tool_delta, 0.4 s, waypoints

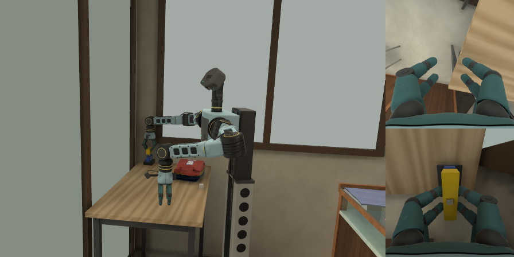R -311 535 2231, 0 100 2, -100 -1 9, 19, tips 18 -17 130, 19 19 130, -19 18 130, -19 -17 130. L -106 533 1269, -1 100 0, -15 0 99, 45, tips 18 30 131, 19 -31 131, -19 -31 131, -19 31 131. Base. Camera 1450, 1 16 99, 100 -4 0

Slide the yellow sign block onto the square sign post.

R500500513500500500485t500521490i500464479m500463477r500534479 L500500500500500500499t500500500i500500500m500500500r500500500 B500500500
